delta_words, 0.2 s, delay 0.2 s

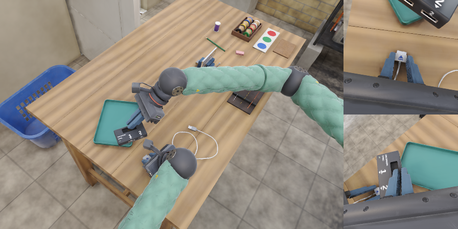R -81 710 455, -62 74 -28, -42 0 91, 6. L -17 797 369, -44 79 42, 68 -1 73, 25. Camera 1614, 6 82 58, 100 -8 0

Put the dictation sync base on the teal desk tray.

R right 0 tipaway 0 close 6 L up 1 open 23
